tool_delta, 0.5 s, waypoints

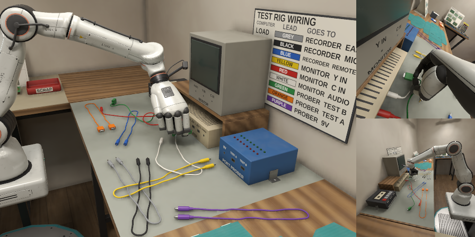R 9 483 956, 13 99 8, 35 3 -94, 0, tips 23 52 155, 27 72 157, 9 62 97, -14 59 86, -30 57 78. Base. Camera 519, 0 40 92, 100 0 0

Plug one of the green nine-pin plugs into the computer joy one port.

R510472513501504499500t502505498i501496498m500500497r499501497l500501499 B500500500
